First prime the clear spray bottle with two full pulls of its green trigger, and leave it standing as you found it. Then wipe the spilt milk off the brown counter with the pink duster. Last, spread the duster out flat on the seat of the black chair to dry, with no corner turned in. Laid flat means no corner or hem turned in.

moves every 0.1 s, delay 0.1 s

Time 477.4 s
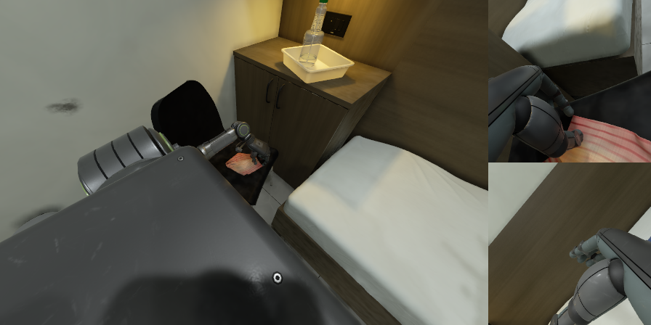C553 R701612232500501600599487500114t518487647i525624648m505625649r485625645l467623622e609619126 L522687389499600500402499520014t518466648i518422649m507448589r488452579l474454571e434636345

hold
hold
L500500499
L500500498
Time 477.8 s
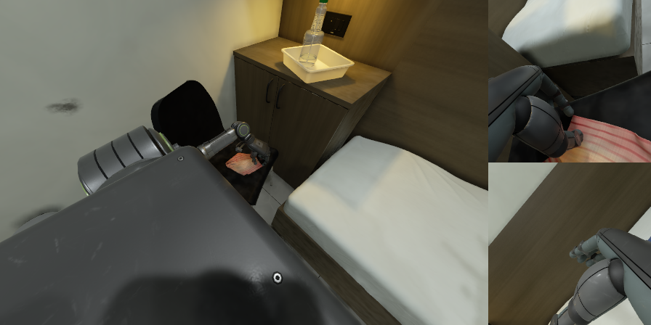C553 R701612232500501600599487500114t518487647i525624648m505625649r485625645l467623622e609619126 L522687389499600500402499520014t518466648i518422649m507448589r488452579l474454571e434636345

L500501498
hold
hold
L499501499
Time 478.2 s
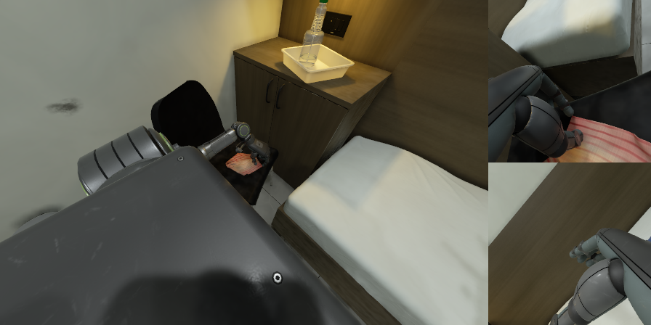C553 R701612232500501600599487500114t518487647i525624648m505625649r485625645l467623622e609619126 L522687389499600500402499520014t518466648i518422649m507448589r488452579l474454571e434637344

hold
L500502500
L500501500
hold
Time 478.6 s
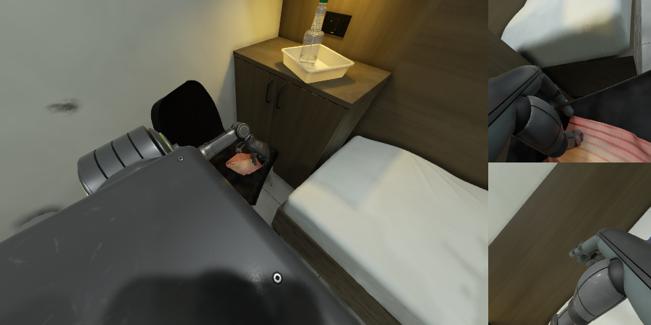C553 R701612232500501600599487500114t518487647i525624648m505625649r485625645l467623622e609619126 L522688389499600500402499520014t518466648i518422649m507448589r488452579l474454571e434637344

hold
hold
L500501500501500501500t500501500
L500501500501500502500
